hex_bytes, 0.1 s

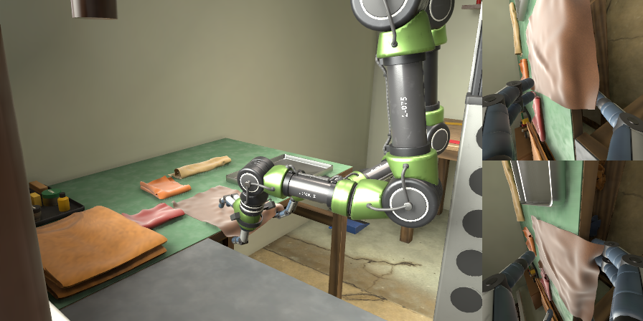R 84 508 1211, -67 56 49, 45 83 -33, 85, tips 0 -52 145, 12 51 146, -12 51 146. L -35 515 1065, -39 55 74, 26 83 -49, 86, tips 0 52 146, 12 -51 147, -12 -51 146. Base. Camera 534, 0 30 95, 100 1 0

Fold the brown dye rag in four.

80080080080080080061D8008518008007AC8028007B98008008008008008008005EF8007BA80080083F801800846802800800800
